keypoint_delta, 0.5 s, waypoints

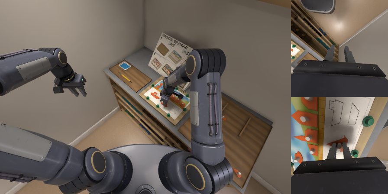R 143 734 448, 0 100 0, -48 0 -88, 19. L -336 496 353, 0 100 0, -100 0 0, 30. Base. Head 0 56. Camera 768, 0 83 56, 100 0 0

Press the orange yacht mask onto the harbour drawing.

R500492501500500498500500498 L500500500 B500500500 E500500
